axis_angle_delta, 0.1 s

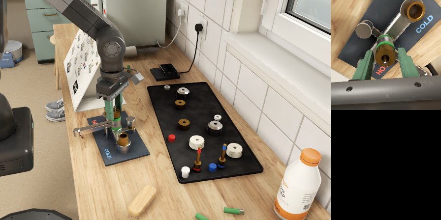R 434 -101 102, -1 0 -100, -67 -74 0, 41. Base. Camera 299 -918 670, 29 78 -56, 95 -32 4

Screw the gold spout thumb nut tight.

position: 0.1 0.0 0.1; rotation: 0.00 0.00 1.00 26.0
base: 0.0 0.0 0.0
